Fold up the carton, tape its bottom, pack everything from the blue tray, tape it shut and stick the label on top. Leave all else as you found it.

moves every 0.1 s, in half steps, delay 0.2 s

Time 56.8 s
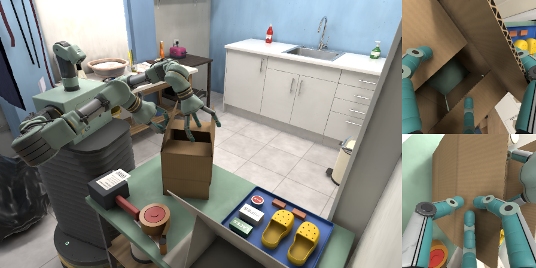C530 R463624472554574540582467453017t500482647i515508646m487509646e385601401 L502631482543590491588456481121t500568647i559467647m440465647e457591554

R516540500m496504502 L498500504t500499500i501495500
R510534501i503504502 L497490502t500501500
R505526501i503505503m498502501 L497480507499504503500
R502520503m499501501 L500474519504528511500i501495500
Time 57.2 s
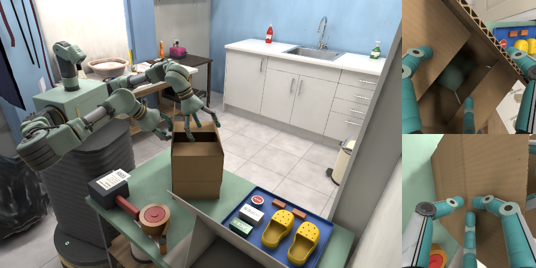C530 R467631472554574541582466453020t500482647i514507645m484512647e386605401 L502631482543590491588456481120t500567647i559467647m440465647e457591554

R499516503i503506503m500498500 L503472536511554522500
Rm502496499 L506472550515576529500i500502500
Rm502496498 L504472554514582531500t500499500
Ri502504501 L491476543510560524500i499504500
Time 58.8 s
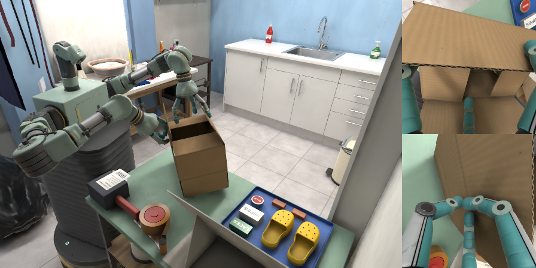C530 R464634471555572542581464454015t500482647i507493640m484509646e384608399 L490622496521597484578474443136t500590640i560465647m440465647e457585569

Ri526538510m501501500 L422530498512524512500t500448507
Ri529542510 L420534494516528516500t500445507
Ri531545510 L420536491522530522500t500440508
R499498503500500500500i533548509 L503498501499502498500t500440511i502499500m498499500
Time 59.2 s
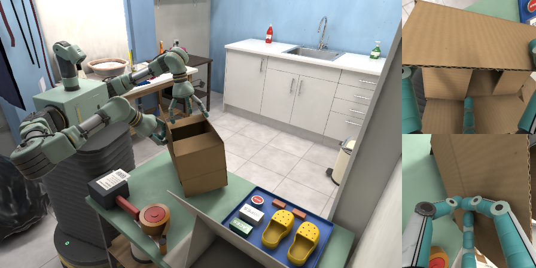C530 R463635471556571543581464454016t500481647i506491640m484508646e383609397 L485624498519597485582476447140t500595637i560465647m440465647e458586572

R501498502i535551509 L508496498497504495500t500437512
Ri534551508 Lt500438511
Ri528544503 Lt500454502
Ri525541502 Li502502500
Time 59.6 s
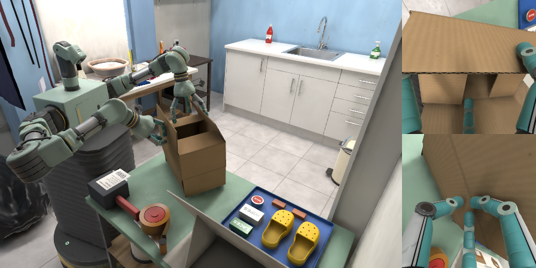C530 R462635471557569544581462455018t500481647i514506646m484509646e381611396 L488623499521597484586474456132t500579645i560463647m439464647e458586573

Ri524540502 Li503503500
Lt500471503i501505500m502501500
R511492507499504503500 L472504491t500483503i496507501m505503501
R507492512 L470506488t500480503i489511502m512507502
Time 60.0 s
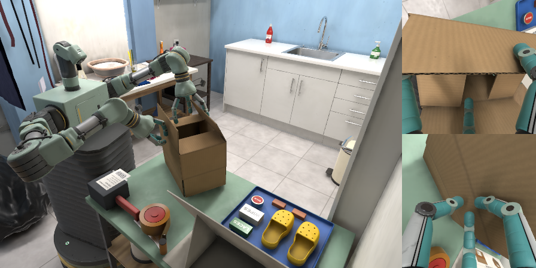C530 R461635471556570544582463455020t500482647i515510646m485509646e381610396 L489623499522596485586474456131t500578645i560461647m438464647e458586574

R499492522498504504500 L466506483507518503500t500474504i483512501m518511502
R494492529498504504500i528532502 L466508478i486509501
R489490539498504504500i530528503 L462512471507514503500t500473506i493504501m507504501
R488490547498504504500i531525504 L457514467507514503500t500483504i515491498m486492497
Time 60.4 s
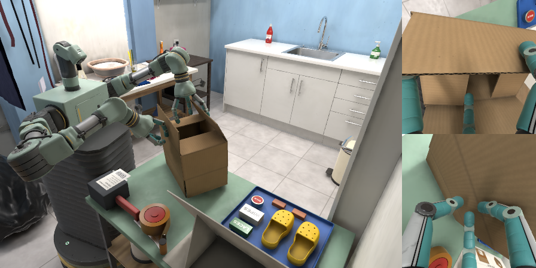C530 R460635472556571543581464454022t500482647i510519646m485509646e381610396 L488624498521597486586475455113t500584643i547473648m452472649e458586573

R488490551496504505500i532524504 L454516465507514503500t500480505
R493492544i532524504 L457514470507514503500t500474505
R501492530i531525504 Lt500467508
Lt500464508
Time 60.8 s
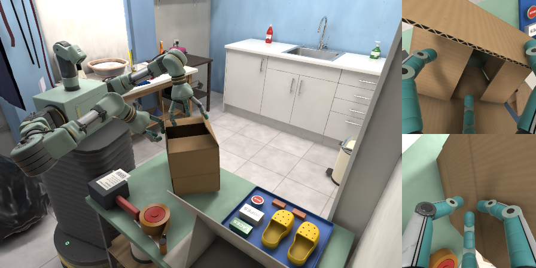C530 R456635478555573541581465452021t500482647i512515646m485509646e383607398 L485625494521597487586476455131t500590640i556467648m444468647e458586569

Ri529527504 Lt500461507i501500500m499499500
Lt500457506
R498498501500500500500 L499498503500500500500t500454505
Ri523532504 L498496504t500452504
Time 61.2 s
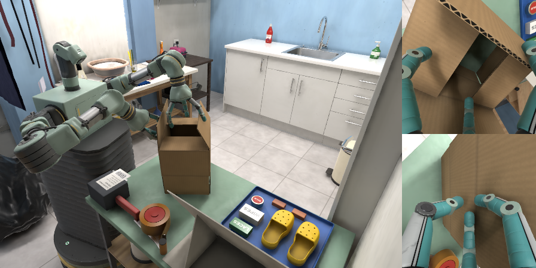C530 R455635481555573540581465453021t500482647i519506648m485509646e385605400 L484625492520597487585476453133t500586642i559465647m440466646e458586567

Ri521532503 Lt500453502
Ri518531503 Lt500460500
R510494501i516532503 Lt500464499
Ri513531502
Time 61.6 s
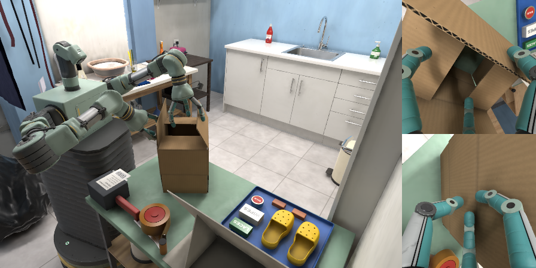C530 R453635481554574541582465455025t500482647i525506649m485509646e384606399 L486624493521597487586475456121t500568647i560466647m440465646e457586567

R511494503i511532502 L477504497t500468498
R506494506501506502500i510532502 L475506494
R502494511501508502500i508532502 L470506488505504504500t500469499
R499494517i507532501 L467506480t500470499
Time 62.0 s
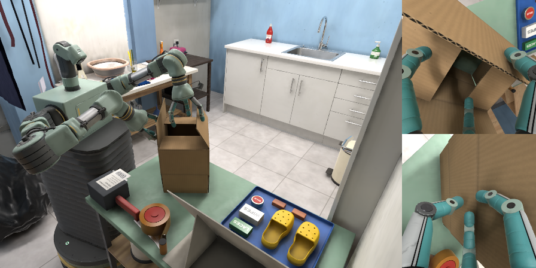C530 R453635481554573541582465455025t500482647i524506649m485509646e384606399 L486624493522597487586475456120t500566647i560466647m440465646e457586567

R498494520501508502500i506532501 L465506477506504506500
R498494520501508502500i505532501 L464506475505504504500t500471499
R500496519500510504500i504532501 L465504477505504504500t500472499
R500496516i504532501 L466502478
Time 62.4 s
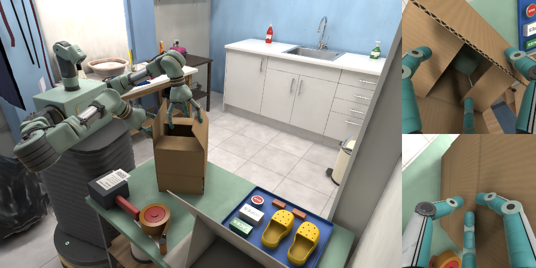C530 R451635484555573540581465453023t500482647i521509648m485509646e385605400 L484625490521597488587476456120t500566647i560466647m440465646e457585564

R504496511i504531501 L472504484497504502500t500473500
R509496507i504530501 L480510493480508502500t500474500
Ri504529500 L488514500463512501500t500475500
Ri503527500 L491516505454514502500t500475500
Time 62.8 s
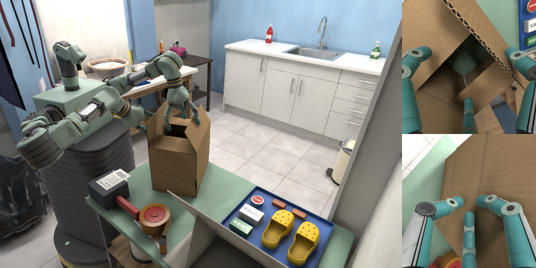C530 R449635486555574539581466451022t500482647i518511648m485509646e387603401 L482625486521597488587476456120t500567647i560466647m440465646e456585560

L491516505453512500500t500476501
Ri503525501 L489514504458510499500t500477501
L489520502463508501500t500478501
Ri503523501 L492526498470508501500t500479500
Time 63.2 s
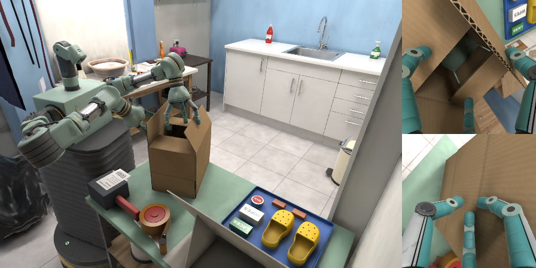C530 R449635487555574539581466451022t500482647i516514647m485509646e387603402 L482626486520591464584465458121t500566647i561466646m440465646e462594571

Ri503522501 L495530496476506503500t500480500i497498502
Ri503518500 Lt500486500i497497502
Ri505511501 L495508499t500494500
Ri505507501 Lt500498500i498497501
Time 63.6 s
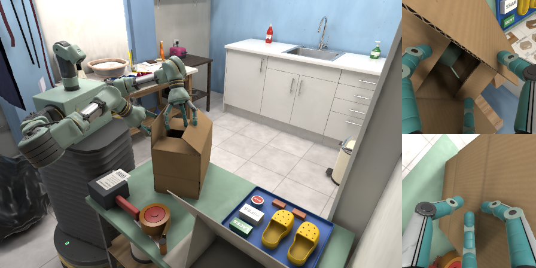C530 R450635486555574539580467451026t500482647i513524647m485509646e387603402 L482628485519586452582460460113t500555648i561467646m440465646e464602578

Ri506505502 L491504501t500499500
Ri506503502 Lt500502500
Ri506501502 Lt500504500i500497500
Ri505499502 Lt500505499
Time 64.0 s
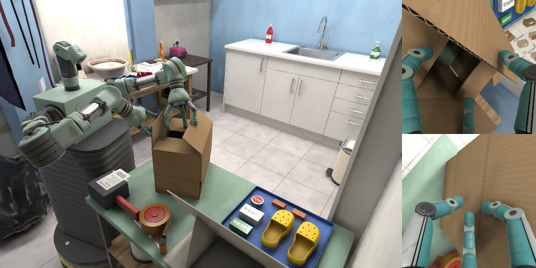C530 R450635486555574538580467450026t500482647i512525647m485509646e387603402 L482628485519584449582458461114t500558648i559466648m440465646e465604580

Ri505498501 Lt500505499i500496499
R498498504i504497501 Lt500500499i499499499m502501500
R492498510500504500500i503497501 L490506503501504502500t500499500i499500499
R485498518500506500500i502496500 L485506509501506502500
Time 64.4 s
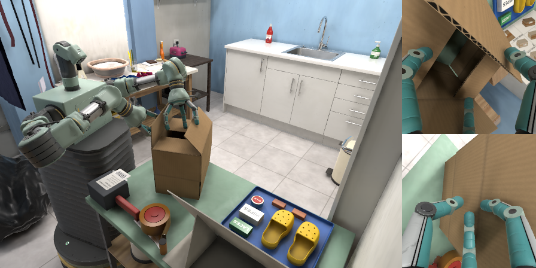C530 R451635486555574538580467450025t500482647i515520648m485509646e387603402 L481628486519584449582458461120t500567647i558465647m440465646e465605581

R480498526500508500500i500496500 L479504515500508500500
R478498529500510500500i499492499 L475504520501510502500t500498501i499502500m503502501
R482498525i498493499 L471506522514504508500t500492501i495504500m508505501
L467508522531498517500t500486501i488508501m515509501
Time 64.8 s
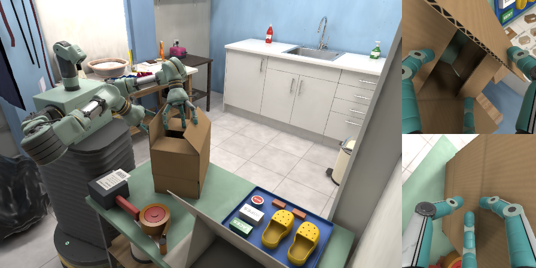C530 R449635489556574536578467447024t500482647i517516648m485509646e389601403 L479628487517584448581458459118t500569646i555467647m442466646e465605582

L469510514544492523500t500481501i483510500m519511500
Ri499499499 L474510504553490527500t500487501i492505501m509505501
R497498499 L481510495556488527500t500497501i504498501m496498501
L489510493559488528500
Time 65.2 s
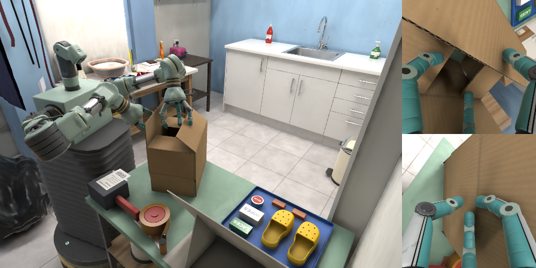C530 R447635491557574535577467445020t500482647i516510647m485509646e390600405 L475629490510592462584471453089t500561647i542476647m458476647e464600580

L493512492555492526500i506496499m495497499
L500516493548500523500t500494499i499500498m500500498
L508516502534520515500t500492500i499500499
R498496501 L515518514520546507500t500492499i496502499m503502499
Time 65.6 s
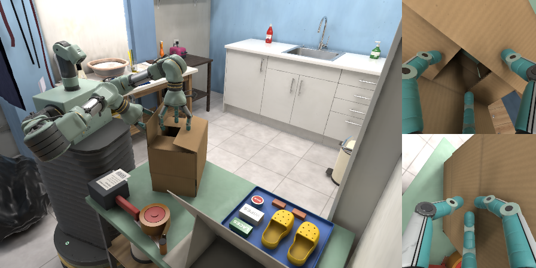C530 R447635491557574535577467445020t500482647i515509646m485509646e390600405 L473630490497600492588499453098t500561647i548473648m453473648e459589563

R496484489500498500500 L524514525508576502500t500493500m503502500
R491468473500494500500 L533512529503600501500i496502500m505502500
R487456459499492498500 L543510526503618501500t500495500i496502500m504502500
R485452451499492498500 L548508518502628499500t500495500i495503500m504502500
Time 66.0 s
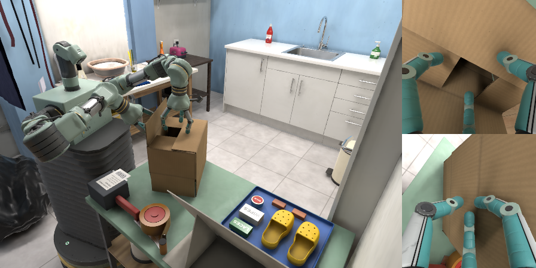C530 R447634490557574535577467446020t500482647i515509646m485509646e390600405 L476632492494600504572507431088t500554646i544475646m456475647e455586554

R486450450500492500500 L548506506503632498500t500495501m504503500
R490448452500492500500 L548506499503634498500t500495501i496503500m504503500
R502444464 L543506491503628498500t500495501i496502500m504503500
R511442475500496500500 L537508485502620499500t500495500i496502500m504502500
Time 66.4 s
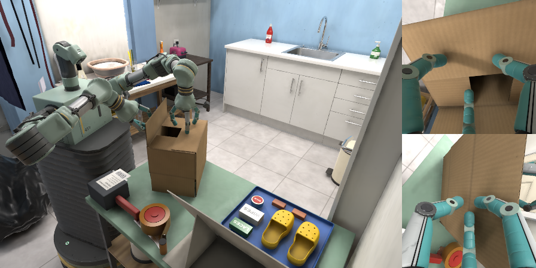C530 R445626482555574538579466449020t500482647i515509646m485509646e382599400 L484633494499600507509507401076t500547646i539477646m460477647e454584553

R513454490 L529512483498604501500t500495500i496502500m504502500
L521518485493586504500t500499500i498501500
L514516492493558504500t500495500i492505499m508504499
Lt500490498i486508496m514508496
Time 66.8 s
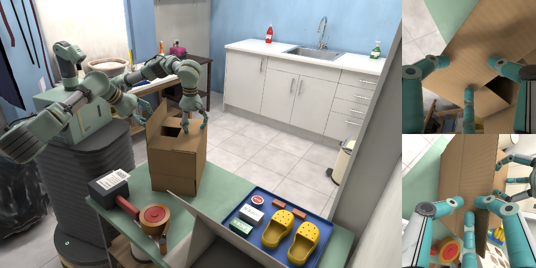C530 R446618478554574539581467451020t500482647i515509646m485509646e378597399 L490633491503600504445505416065t500540646i535480646m465480647e452584549

L503512501t500488498i484510495m517509495
L501512502t500491499i491505498m511506498
Lt500506502i510494503m490494503
R499498503 Lt500510503
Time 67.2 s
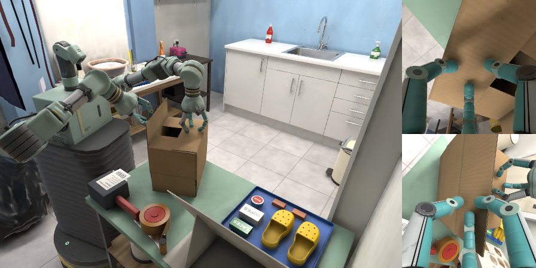C530 R446618478555574539581467451020t500482647i515509646m485509646e378596399 L491634489501600500430501428039t500532644i522488643m478487643e453586548

Lt500513504
Lt500512503i507496502m491495502
Lt500512502i505497501m493496501
Lt500512502i504498501m494496501
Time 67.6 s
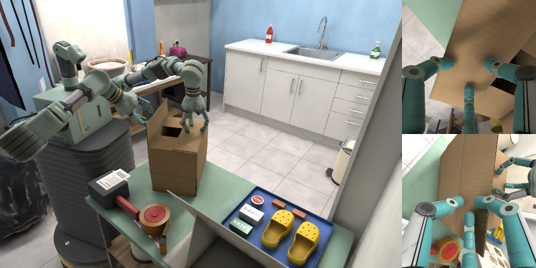C530 R446617478555574539581466451020t500482647i515509646m485509646e378596399 L492633490502600500430501428055t500535646i531482646m469483646e453586548

R502498499500498500500 Lt500502502i499501501m501500501
R508498490500492500500 L498516501t500497500i495503499m506503499
R515498482500486500500 L498520501t500491498i488507497m513507497
R524498481 Lt500486496i482511494m519511494
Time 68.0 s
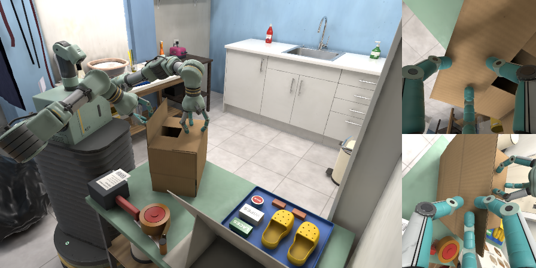C530 R446618478554574539581467452020t500482647i515509646m485509646e378596399 L492633490502600500430501428060t500537646i533481647m466481646e453586548

R531498486500492500500 L502520503503500498500t500487497i485509495
R538498494 Lt500502503i507496503m493496503
R543500498 L503514510t500509505m488493505
R545504497 Lt500513505i512493504
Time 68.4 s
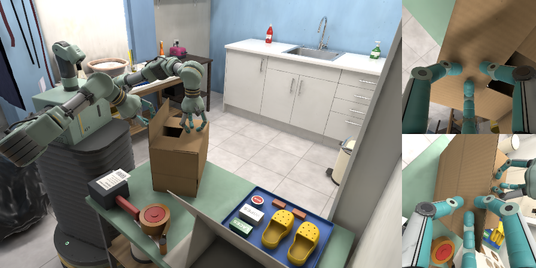C530 R450617474552574543584467457019t500482647i515508646m485508646e378598398 L491634489501600500430501428026t500525642i516491642m484490641e453587548

R536504497 Lt500512504i508495502m492495503
R525504499m500505502 Lt500513504i506496502m493495503
Rm499506502 Lt500513504i505496502m492496503
Rm499507503 Lt500514503m491495502
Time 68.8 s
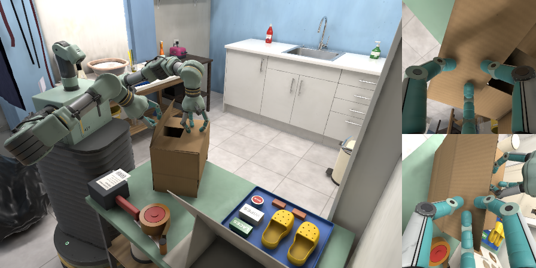C530 R456618473551574543584467457018t500482647i515509646m484504645e382599400 L492634490502600500430501428043t500528645i528485646m475485645e453586548

Rm498508503 Lt500514503i504497501m491495502
R501498502500500500500m498509503 L499500503500500500500t500515503m491495502
Rm498510503 Lm492496502
Rm498511503 Lt500513503
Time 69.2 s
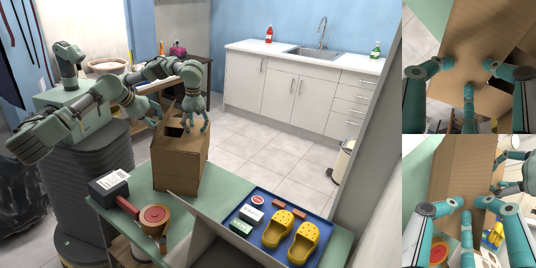C530 R456618473551574543584467457018t500482647i515509646m485503646e382599400 L492634490502600500430502428050t500532646i530483647m472484646e453586548

Rm498510502 L499502503t500506501i498501499
Rm499509501 Lt500503500
R499498505 L498506504502500503500t500504500i500500499m496498500
L500510504504500514500t500502500m497499500
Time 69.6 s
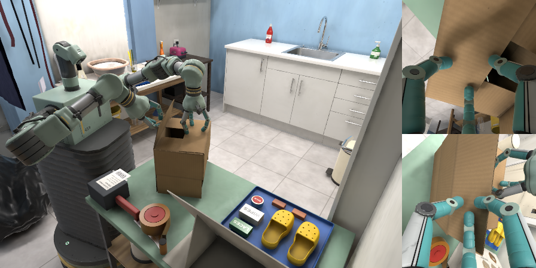C530 R457618473551575543584467457021t500482647i515509646m484510647e382599400 L493633490502600500430501428063t500543649i532482647m466480648e453586548

R504498502500496500500m500502500 L502512503503498517500t500499499i499500500m500501499
R513496499499492498500m501501500 L501510502t500491498i493504499m508505498
R525498499499490498500m501500500 Lt500485496i487507497m516509495
R537502504499492498500m501501500 L496510505502500503500t500483495i484510495m519511494
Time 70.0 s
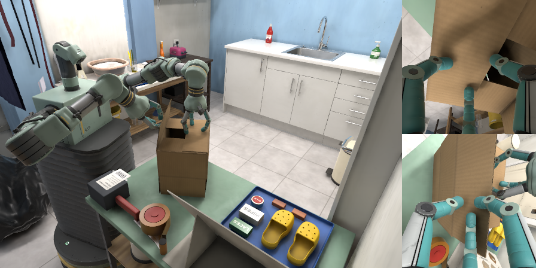C530 R457618473551574543584467457022t500482647i515509646m483513647e382599400 L493633490495600501430497428064t500543648i531482646m465480647e452587545

R544508507m501502500 Lt500501500i504498501m496498501
R546516510 Li512494504m490494503
R543520509 Lt500511504i517491505
R540524509m500502501 Lt500504501i514493504
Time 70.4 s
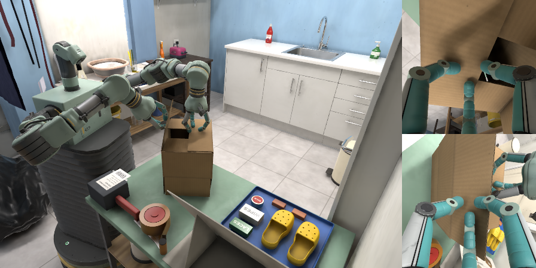C530 R462619473549574545586467461020t500482647i515509646m484510647e385600402 L493634490494600501430496428040t500531645i522487643m477487644e452588543

R539530507 L497508502t500501501i511496503
R538536505 Lt500499500i507500502
R533540504m497503502 Li503503501
R529544501i501501501m495504503 Li501506501
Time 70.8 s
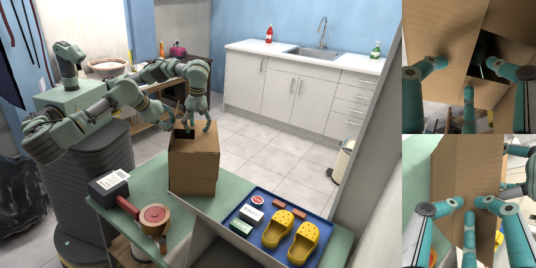C530 R469622474550574545586466461018t500482647i515508646m487508645e389602404 L493633490495600501430497428063t500538647i537475647m469482646e452588543

R526546501m492505504 Li499508500
R522542501m492506504 Li496509500
R514534503i502504502m492506504 Li494509500
R508530505i502505502m491506504 Li492509500
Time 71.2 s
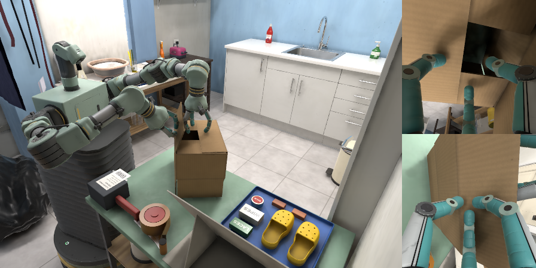C530 R473628474550574545586466461015t500482647i514506645m488507645e392605404 L493633490495600501430497428064t500537647i540476648m469482646e452588543

R505524504i503506503m491506504 Li491508499
R505516504i503507503m492506504 Li491508499
Ri504507503 Lt500500499i491507498
Ri504508503 Li493505499
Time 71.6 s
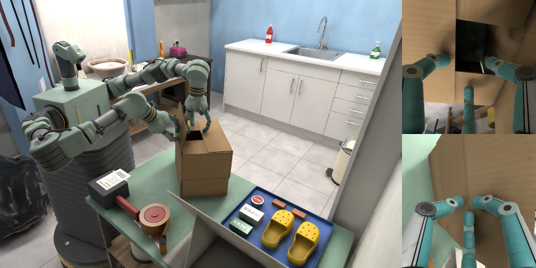C530 R474633474550574545586466461019t500482647i514506645m483510647e393608404 L493633490495600501430497428060t500537647i536482647m469482646e452588543

Rm498503501
Ri505508503m499501500 Li497501500
R499500505500498500500i505509503m500501499
R487484517500488500500m501500499 Li498499501
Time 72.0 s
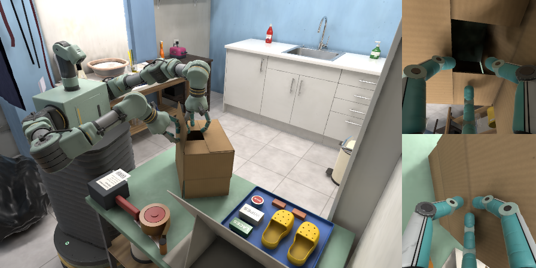C530 R474633474550574545586466461021t500482647i514507646m481512649e393608404 L493634490494600501430497428055t500536646i530486646m469482646e452588543

R474466531498478501500i506509504m503498499 Li499498501
R473448553498470501500m503497499
R477440572498468501500m503497499 Li501497501
R484440582500468500500m502498499 Li503495502
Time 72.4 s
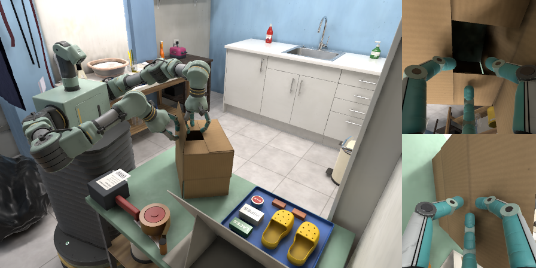C530 R472631476546574549588466468024t500482647i516513648m482512648e393608404 L493634489494600501430496429054t500537646i528486645m469482646e452588543

R490442585500470500500i498496498 Li504494502
R508450579500474500500i497494498 Li505493502
R521460574501480502500i496494498 Li506491502
R519476556501490502500 L492508507501502502500
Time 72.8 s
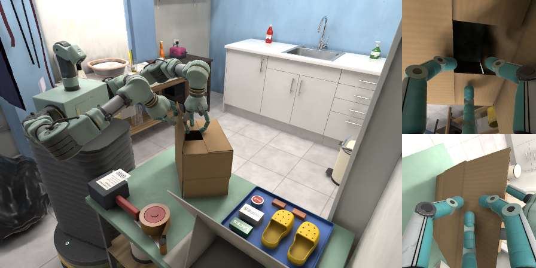C530 R469621489537574556593466484024t500482647i519514649m484510647e398602410 L493634489494600501430496429054t500537646i528487645m469482646e452588543

R506486538500500500500i499498499 L486508508501504502500i507491502
R492494526499510498500 L477508512501510502500i506492502
R482498525499516498500i500500499 L468508512503514501500t500501501i506493503
R475498529502520499500 L463508515503520501500i506493503
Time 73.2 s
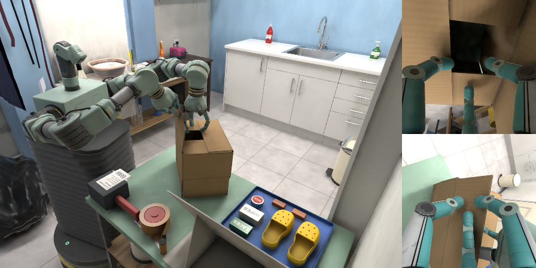C530 R471617498533575558594467489020t500482647i516509647m484507646e404599418 L492634490494600501429496430056t500536646i530482646m469482646e452588544

R473498532502524499500i500501500m501505500 L459508517503524501500
R472498535502528499500m501505500 L456510517501528502500
R470500536500530500500m501506501 L453510519501530502500t500502500i506495503
R470500536500530500500i500503501 L453512519501530502500i507496503
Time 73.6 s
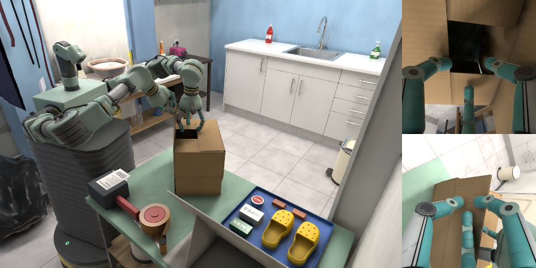C530 R467617502540574554592467478019t500482647i516508646m484506646e403597418 L487633492494600502421497438057t500536647i531480646m469482646e453585550

R471500533500530500500m501507501 L452512517504530502500i508497503
R474498531499528498500i500504501 L454512516504530502500t500503499
R477498528499526498500i500504501m501507501 L455512515502528503500t500504499i509498502
R482498525499522498500i500504501 L462512514502524503500
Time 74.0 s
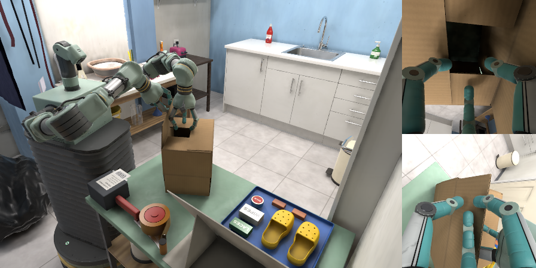C530 R462617508548574546587467463019t500482647i516507646m485507646e403592420 L480633495496600502412497452057t500535647i531479647m469482646e454583557

R486498520500518500500 L467512510502520503500i508499502
R491498512500514500500m500507501 L475512508503516505500t500505500
R495498508 L480512505
Ri500503500 Li505499503
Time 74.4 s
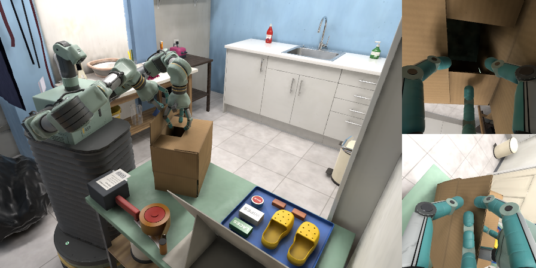C530 R459617512554575539581467452020t500482647i516509647m485508647e403587424 L475633496496600503407497463058t500536646i534480646m469482646e454582561

Rm501507500 Lt500504501
R502498499
Li504500502
hold
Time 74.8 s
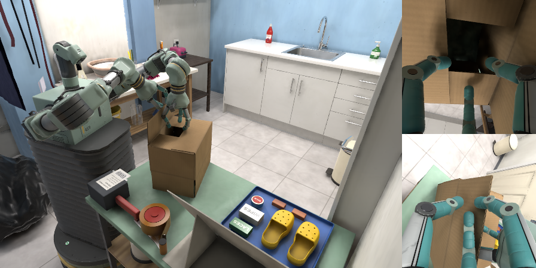C530 R458617512554575538580467450020t500482647i515510647m484509647e403585425 L474633496496600503406497465059t500537647i534480647m469482646e454581561

Ri501502501 L490514503t500503500i504501502
L498494504503498505500t500507500i507499502m496498501
Ri501501501 L508460505501490506500m496498500
L517422509497476511500t500508499i507499501m497498500
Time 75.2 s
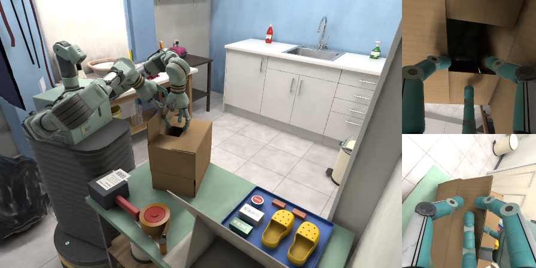C530 R458617512554575538580467450020t500482647i515510647m484509646e403585425 L474633496496600503406497465060t500538647i534480647m468482646e454581561

Ri500499500 L518394515492460514500
L522398517487444517500t500501499i501498500
Ri500498499m500501500 L534422515484430521500t500496500i499499500
Rm499496500 L549450508484422524500t500495500i496500499
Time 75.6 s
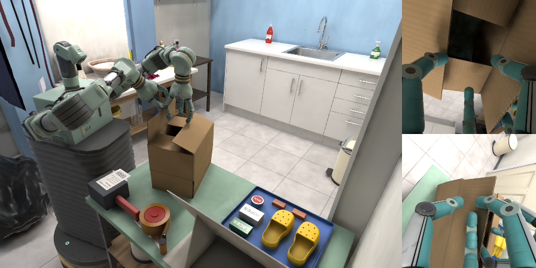C530 R459617512555574538580467450022t500482647i516511647m486515647e403585425 L477621498489599499413490452072t500546646i541479648m465480646e451577560

Rm499494500 L559474502482418525500i495501498
L563488497482418525500
L564496494482418525500
Rm500499500 L565500492482418525500i499500500
